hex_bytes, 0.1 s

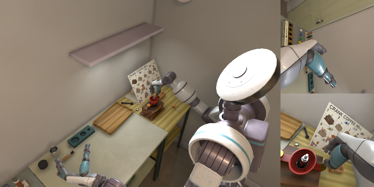R 180 1062 1321, 0 100 0, -68 0 74, 26, tips 19 38 152, 34 85 155, 9 85 154. L -267 750 476, -40 -11 91, 87 -36 34, 119, tips 21 14 152, 30 -130 154, 6 -130 154. Base. Camera 2001, 3 63 78, 100 -4 0

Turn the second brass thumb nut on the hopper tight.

7DE7F2802800800800A5E8008008008008008008008008008008008008008008000008008008008008008008008008008017FD7FD
